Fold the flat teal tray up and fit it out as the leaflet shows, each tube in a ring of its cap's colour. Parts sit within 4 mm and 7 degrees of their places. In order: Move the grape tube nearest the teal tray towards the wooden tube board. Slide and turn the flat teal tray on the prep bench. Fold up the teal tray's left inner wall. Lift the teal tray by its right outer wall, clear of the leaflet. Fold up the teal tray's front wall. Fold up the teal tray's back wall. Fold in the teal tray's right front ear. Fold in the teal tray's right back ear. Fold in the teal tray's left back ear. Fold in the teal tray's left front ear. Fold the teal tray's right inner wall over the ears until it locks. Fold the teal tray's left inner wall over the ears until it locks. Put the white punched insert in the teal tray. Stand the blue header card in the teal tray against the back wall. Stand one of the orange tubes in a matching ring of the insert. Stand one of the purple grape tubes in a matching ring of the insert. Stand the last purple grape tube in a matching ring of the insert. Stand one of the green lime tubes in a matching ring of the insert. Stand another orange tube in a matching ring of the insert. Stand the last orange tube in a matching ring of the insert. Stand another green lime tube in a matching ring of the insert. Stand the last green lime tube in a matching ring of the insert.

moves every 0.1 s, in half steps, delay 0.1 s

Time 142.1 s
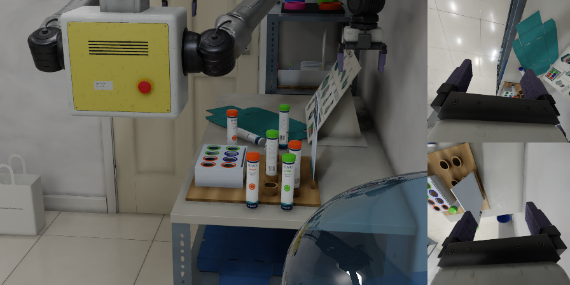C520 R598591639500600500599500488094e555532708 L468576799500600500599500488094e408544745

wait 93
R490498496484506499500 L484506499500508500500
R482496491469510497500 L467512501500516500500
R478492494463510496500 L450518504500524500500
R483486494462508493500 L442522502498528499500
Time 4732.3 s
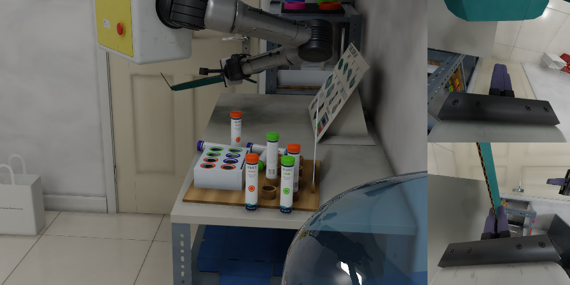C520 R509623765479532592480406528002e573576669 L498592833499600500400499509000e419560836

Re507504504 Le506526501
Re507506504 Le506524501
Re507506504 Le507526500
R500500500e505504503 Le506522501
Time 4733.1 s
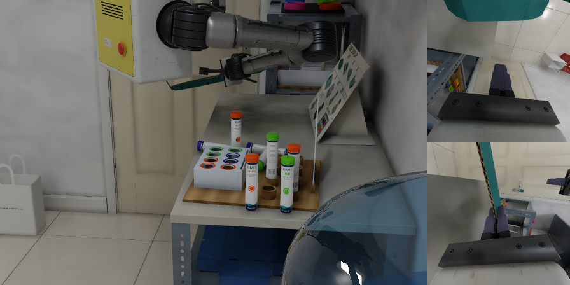C520 R509623765479532592480406528002e574578671 L498592833499600500400499509000e421569836

hold
hold
R502498504496514502500
R503494507491528504500
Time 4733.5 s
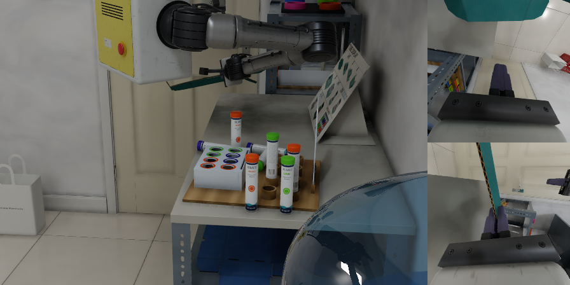C520 R510623766482533593481406530002e574577672 L498592833499600500400499509000e421569836

R502492508488532504500
R505492508488532504500
R506492506489534507500
R506492506489534507500e486490538
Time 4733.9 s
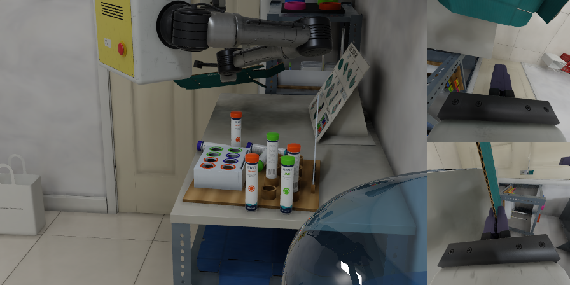C520 R511621767504541591494409542002e571575680 L498592833499600500400499509000e421569836

R506492506489534507500
R507492507489534507500
R510492506490534508500
R511492505492534509500
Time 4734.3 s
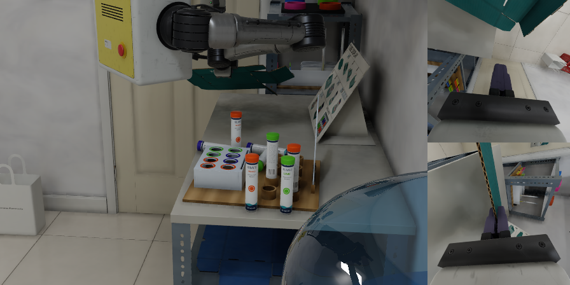C520 R512619769524550583511413549002e568574688 L498592833499600500400499509000e421569836

R515492502492534509500
R515492502492534509500
R517492503492534509500
R517492503494534510500e488504519
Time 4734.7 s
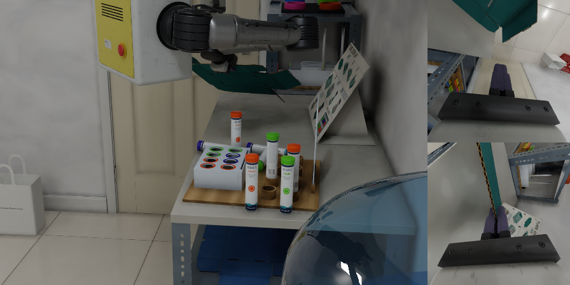C520 R516618769540557571530418549002e565576692 L498592833499600500400499509000e421569836

R522492502495534511500e492500514
R525492501495534511500
R525492501495534511500
R525492501495534511500
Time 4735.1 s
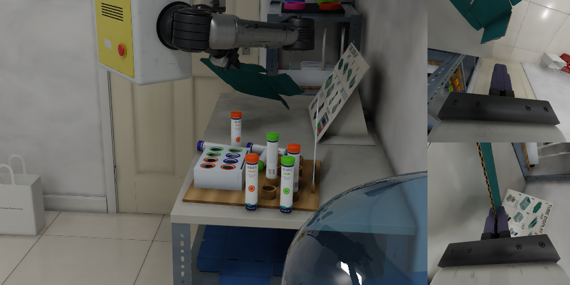C520 R521616769552564557549423542002e563577695 L498592833499600500400499509000e421569836

R528492501495534511500
R531492500498534511500
R533492499498534511500
R533492499499534513500
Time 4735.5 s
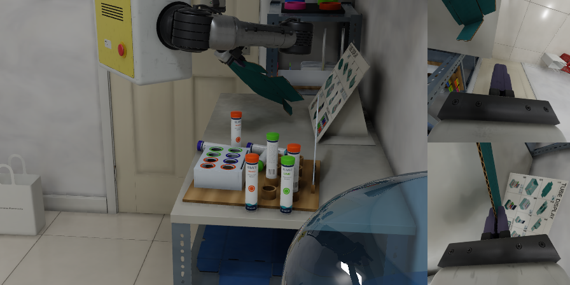C520 R527614769559570541564429529002e561579696 L498592833499600500400499509000e421569836

R535492500500534512500e501488503
R536490499500534512500e501470506
R536490499500534512500e502466504
R536490499502532513500e504466500
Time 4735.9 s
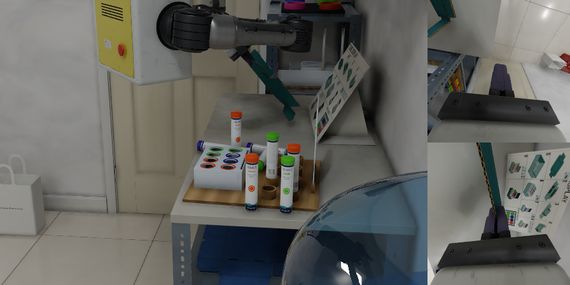C520 R535612769560576525576436511002e562575697 L498592833499600500400499509000e421569836

R535492500503532511500e504466500
R531492500501528510500e502472501
R519494500501516506500e503478499
hold
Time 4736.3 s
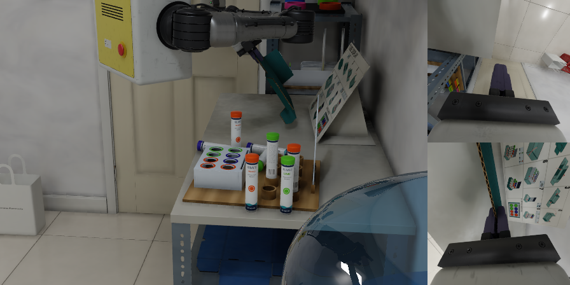C520 R541611769558580514581442495002e563569697 L498592833499600500400499509000e421569836

hold
R497498501500500500500
R499504502 L502500501
R502516501e499496502
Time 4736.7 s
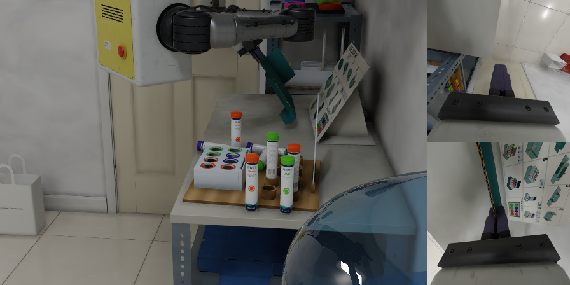C520 R541611769558580514581442494002e563569697 L499592833499600500400499509000e421570836

R503530499e498488503
R498534499e498498503
R490534501e497508505
R480532502501500503500e492518509 Le497502501
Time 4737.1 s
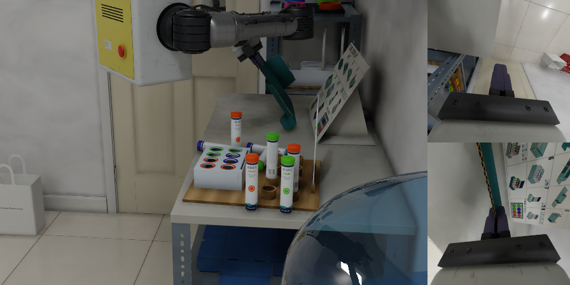C520 R540618769558580514581442495002e562569698 L499592833499600500400499509000e421571836

R473524502500500504500
R470524503500500504500
R468530502501500506500
R468528502501500506500
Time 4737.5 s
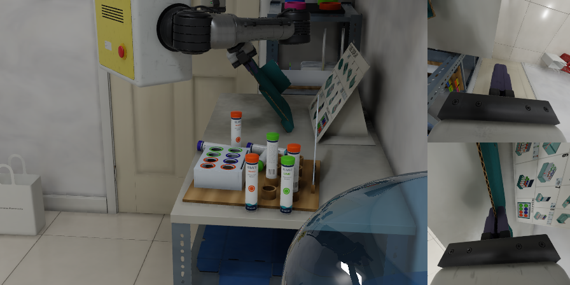C520 R534624770556582514583444494002e560573700 L499592833499600500400499509000e421570836

R468528502501500506500
R470528503501500506500
R470528503500500507500
R470530503500500507500
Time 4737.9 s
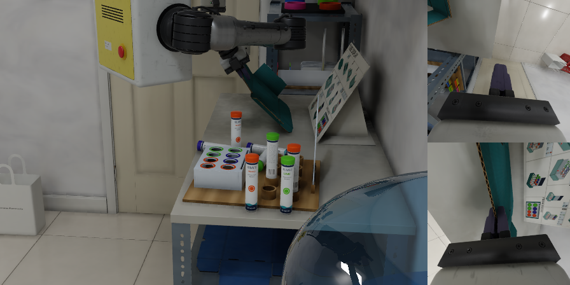C520 R528629770554583515584447494002e557578703 L499592833499600500400499509000e421570836

R471532501500500507500
R473532502500500507500
R473532502499500509500
R476534501499498509500
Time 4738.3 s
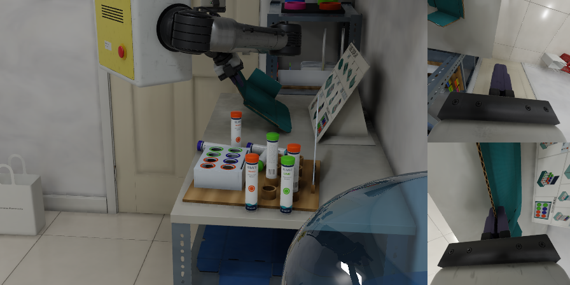C520 R522636771550585515586450494002e554583705 L499592833499600500400499509000e421570836

R478536501500498507500
R480536502500500507500
R480536502500500507500e488522504
R481538500499500509500e489522503
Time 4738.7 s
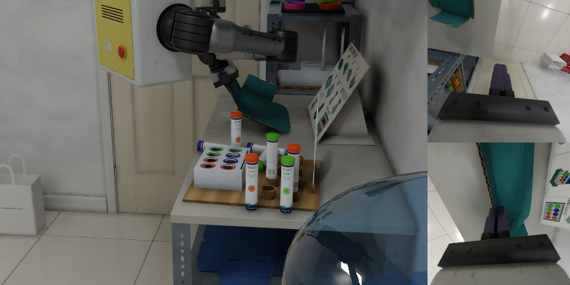C520 R518644771547587515588453494002e551589706 L499592833499600500400499509000e421570836

R484538499499500509500e490522501
R486536500499500509500
R487532502500500507500
R491520499
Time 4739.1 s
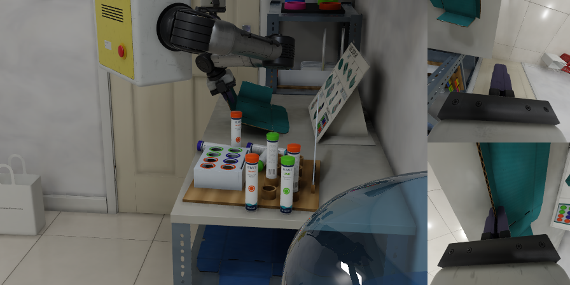C520 R514652771543589515590457494002e549593706 L499592833499600500400499509000e421570836

hold
hold
R502500501
R500502500
R497514501500500507500
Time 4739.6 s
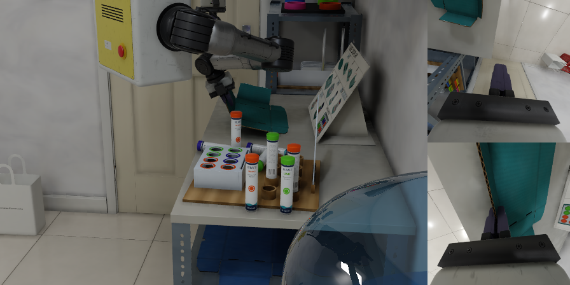C520 R514652771543589515590458494002e549594706 L499592833499600500400499509000e421570836

R496528500502500513500
R496530500501500517500
R497526501501500522500
R502518501501500529500
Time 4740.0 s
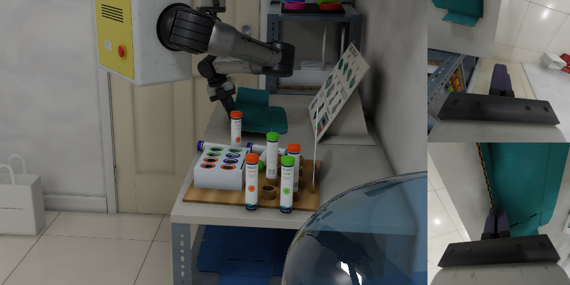C520 R513658771533593516594468494002e550598703 L499592833499600500400499509000e421570836

R506512499502500534500
R508508498503500537500
R510506499503500537500
R510502499502502534500
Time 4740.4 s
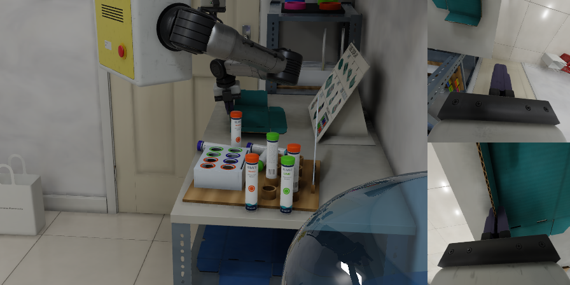C520 R515660771508598518600493494002e555603694 L499592833499600500400499509000e421570836

R510502499502502534500e518512467
R508502498503500537500
R508502498503500537500
R510502499504500535500
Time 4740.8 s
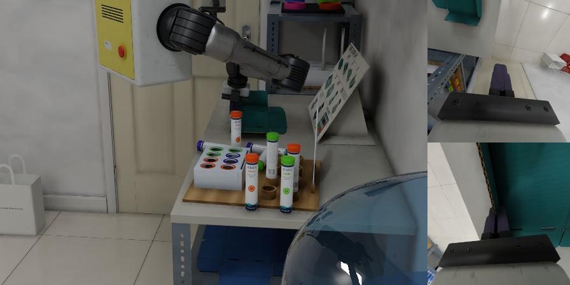C520 R517660771482596520598520493002e558606687 L499592833499600500400499509000e421570836

R510504499504500535500
R507504500504500535500
R507506500504500535500
R507506500504500535500
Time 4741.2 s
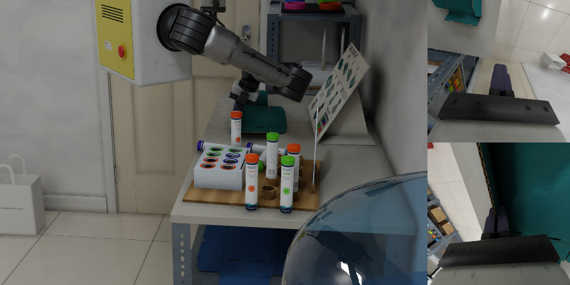C520 R519661771458588521589544494002e558612682 L499592833499600500400499509000e421570836

R507506500504502535500
R506508499505502534500
R506506499504500528500
R503504499503500518500
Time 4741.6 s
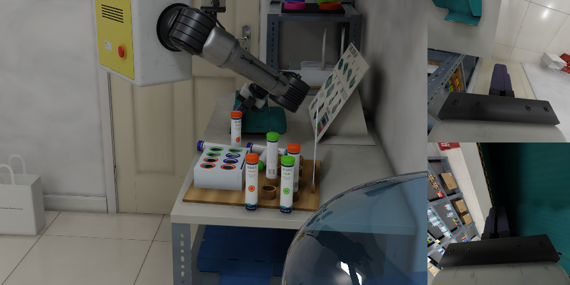C520 R520662770438575523576564495002e555617679 L499592833499600500400499509000e421570836

hold
hold
hold
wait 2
R497500501
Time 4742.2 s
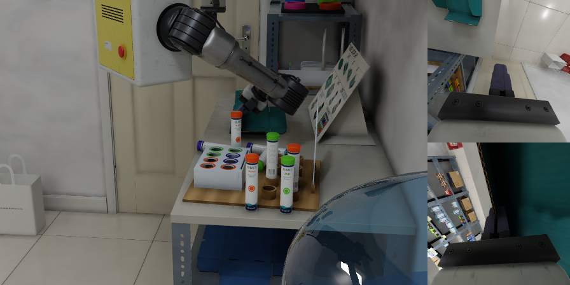C520 R521662770436573524574567495002e555618679 L499592833499600500400499509000e421570836

hold
hold
hold
R492498497500500488500
R484498495500500474500
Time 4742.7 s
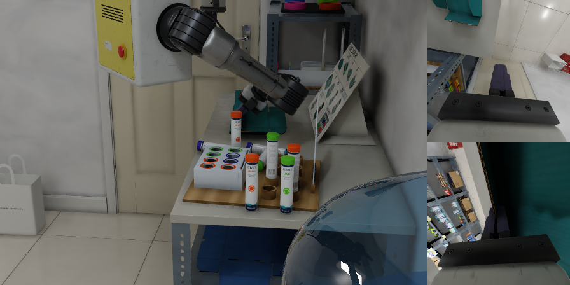C520 R520662770437574523575566495002e555618679 L499592833499600500400499509000e421570836

R483496494499500467500
R483496494499500467500e516466512
R486496496498500466500e512466519
R488498500498500466500
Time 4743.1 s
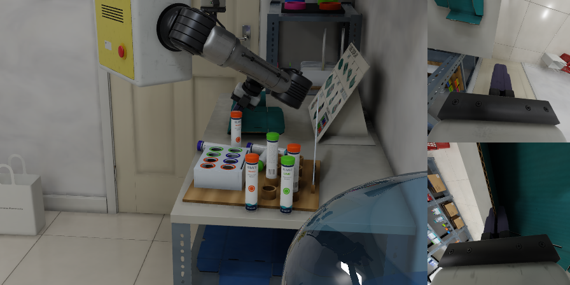C520 R517661769457588522589545494002e558611681 L499592833499600500400499509000e421570836

R490498501498500466500
R490498501498500466500
R490498501498500466500
R490498501498500466500
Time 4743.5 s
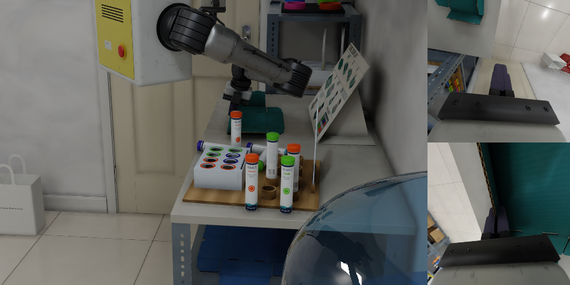C520 R515661769482596520598520493002e558606688 L499592833499600500400499509000e421570836

R490498501497500467500
R490498501497500467500
R492500502498500466500
R490500501498498466500
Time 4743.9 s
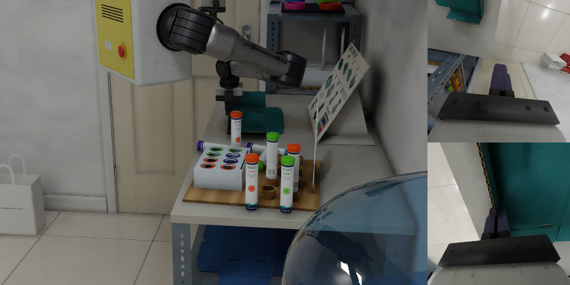C520 R513660769507598518600494493002e554602695 L499592833499600500400499509000e421570836

R490500501498500468500
R493500500497500470528
R496500500497500482500
hold
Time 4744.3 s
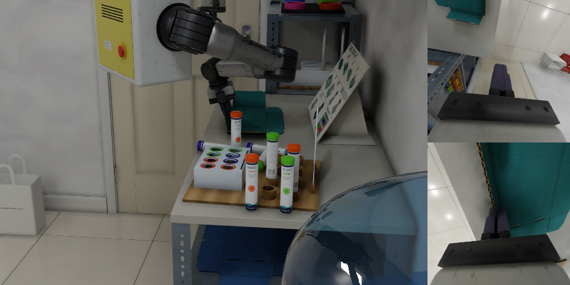C520 R511660770529594517596471493002e550600702 L499592833499600500400499509000e421570836

hold
hold
hold
hold
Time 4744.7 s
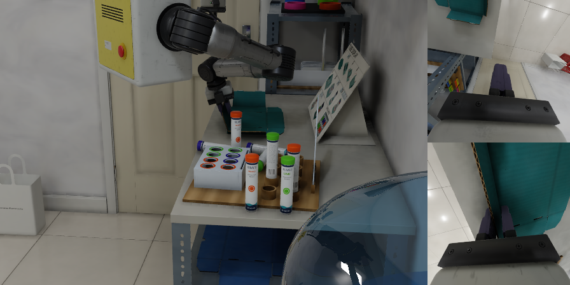C520 R511660770530594516595471493023e550600702 L499592833499600500400499509000e421570836

hold
R500498500
R495480497e505484503
R488458493501500503500e511476502
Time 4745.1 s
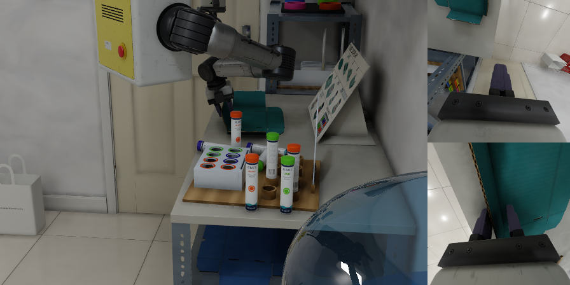C520 R511660769530594516595471493030e550598702 L499592833499600500400499509000e421570836

R487442490501500506500e514472500
R491440485500500507511
R514452478499500513500
R538470469498502522523
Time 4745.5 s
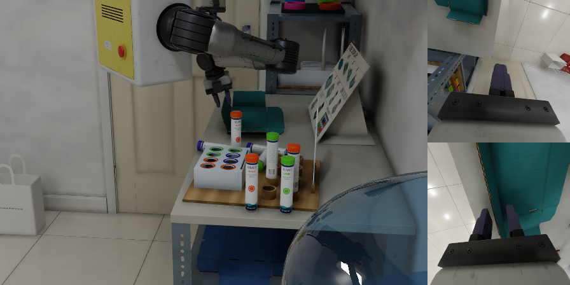C520 R508648767525595517597475493030e555593700 L498592833499600500400499509000e421570836

R555482464498502527500
R555490464496502526517
R547494470498502522500
R537494478498500518500
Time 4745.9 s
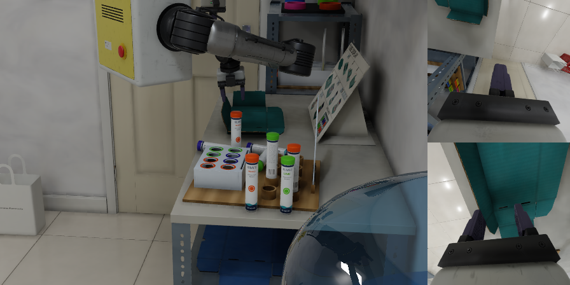C520 R519644759508599515599493492060e565594685 L499592833499600500400499509000e421570836

R522496488498500511500
hold
hold
hold
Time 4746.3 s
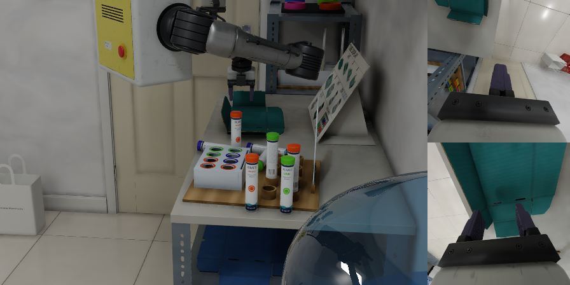C520 R523643757501599514600500492060e566594682 L499592833499600500400499509000e421570836

Re501494503
Re506468509
Re510444514
Re510428518
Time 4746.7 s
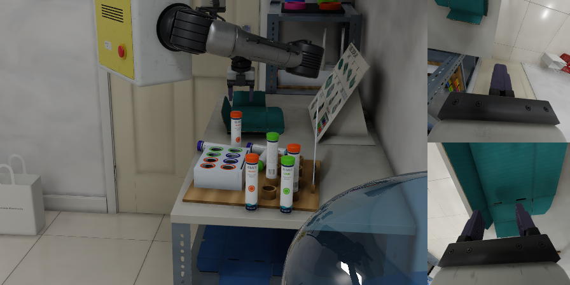C520 R523643757501599514600500492060e568588683 L498592833499600500400499509000e421570836

R500500500e506426520
Re502428520
Re497436520
Re497460512
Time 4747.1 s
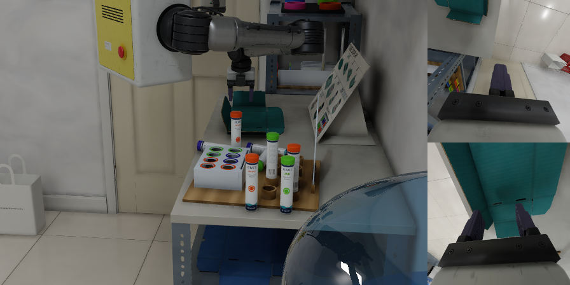C520 R523643757501599514600500492060e568572688 L499592833499600500400499509000e421570836

hold
hold
hold
L515510488
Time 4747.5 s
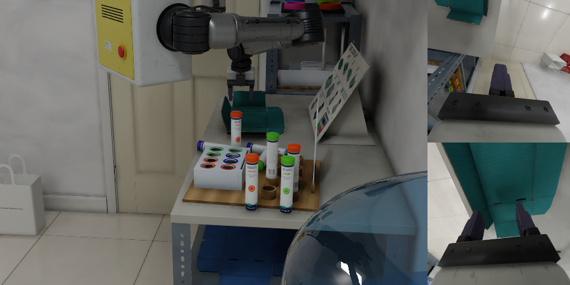C520 R523643757501599514600500492060e568571688 L499592833499600500400499509000e421570836

L532522475
L548534464
L558542456
L564546450
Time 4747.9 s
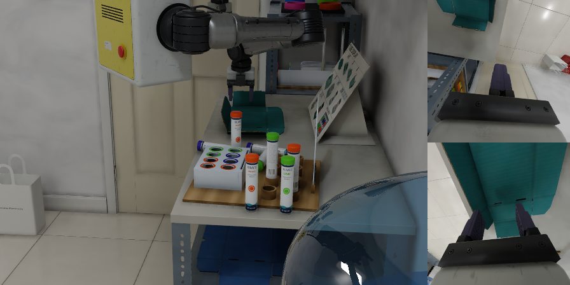C520 R523643757501599514600500492060e568571688 L508599826499600500400499509000e430573836

L565546448
L565546448
L565546448
L564546450
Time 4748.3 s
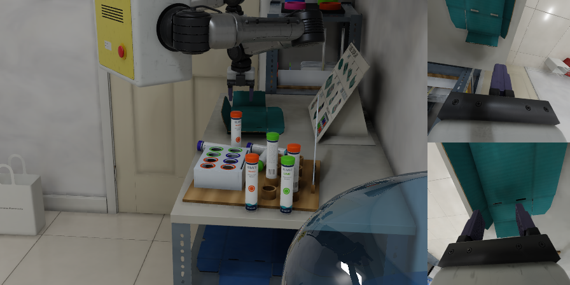C520 R523643757501599514600500492060e568571688 L522608814499600500400499509000e445579833

L564546450
L565544448
L565546448
L565546448e564518469
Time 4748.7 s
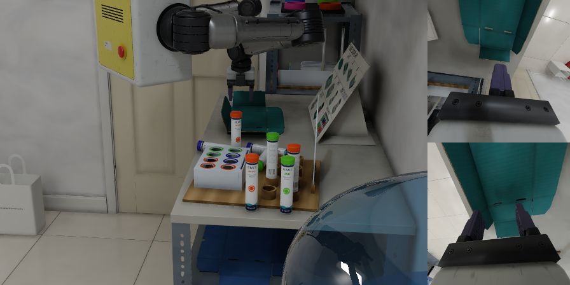C520 R523643757501599514600500492060e568571688 L536619803499600500400499509000e459585827

L565546448
L564544450
L564546450
L565546448499498497500
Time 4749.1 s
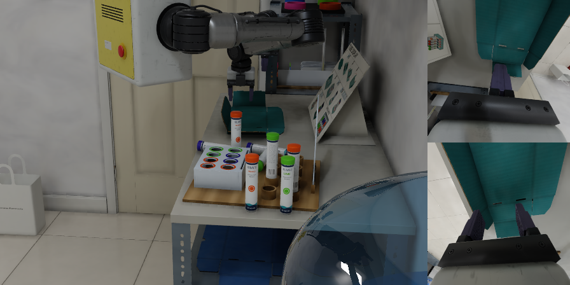C520 R523644757501599514600500492060e568571688 L550628792499600500400499509000e473589819

L565546448
L563544452
L559540454
L546534463
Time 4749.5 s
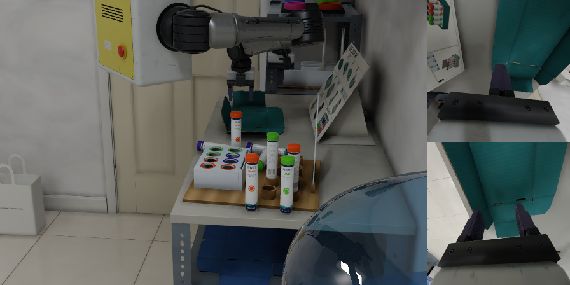C520 R523643757501599514600500492060e568571688 L564638781500600500400500508000e486593807

L532524475
L515512488
L505502496
hold
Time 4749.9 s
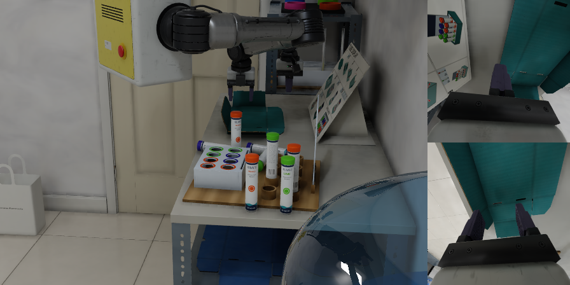C520 R523643757501599514600500492060e568571688 L568641778500600500400500508000e490594802

hold
hold
R503516499 L500518500
R504534500 L502538501
R504550500 L503558499
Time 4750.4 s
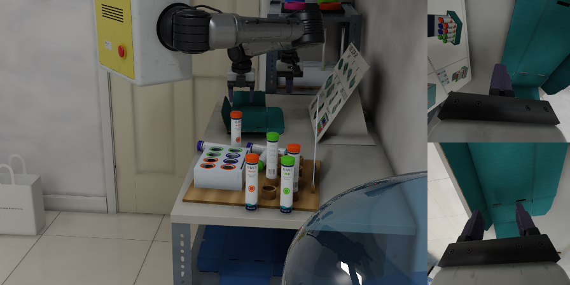C520 R524647757501599514600500492060e568573688 L568645778500600500400500508000e490596802

R503558502 L503568499
R503558502e491532506 L500570500
R502554501 L500560500
R502546501 L503552499
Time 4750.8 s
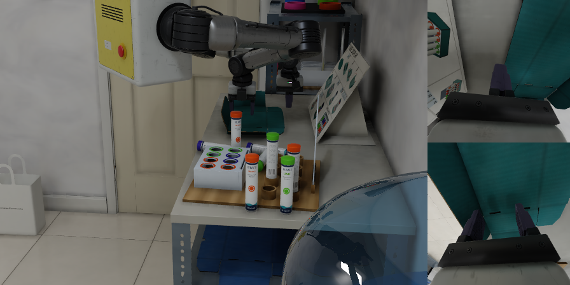C520 R524659758501599514600500492060e566581689 L568659778500600500400500508000e490602798

R501542498 L503546499
R500532500 L500536500
R499522502 L498526499e502504497
R500516500 L500520500
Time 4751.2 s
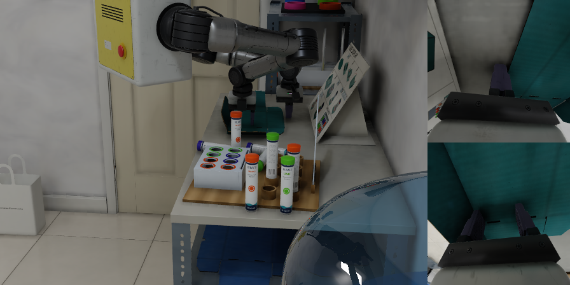C520 R524666758501599514600500492060e565586690 L569668778500600500400500508000e490605795

R500516500 L502516501
R500510500 L500510500
hold
hold
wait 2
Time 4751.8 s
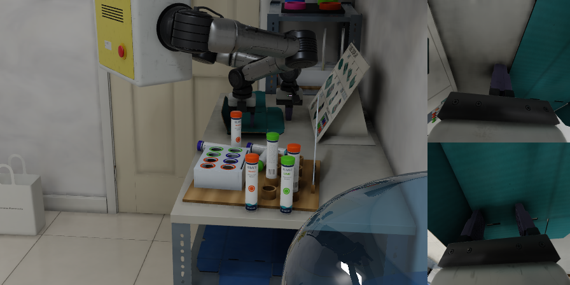C520 R524667758501599513600500492060e564586690 L569669778500600500400500508000e491605795

R501516498 L491508499
R501522498 L484506499
R501524498 L478504498
L476502497
L482494498501500503500
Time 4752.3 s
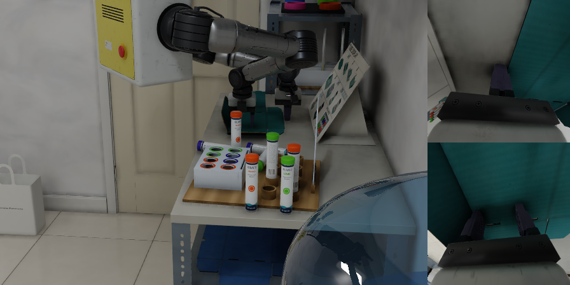C520 R524668758501599513600500492060e564587690 L567669778501600500400501508000e488606798

L487488499502502508500
R501524498 L485482498502500520500
L482478498501500529500
L480476497502502534500
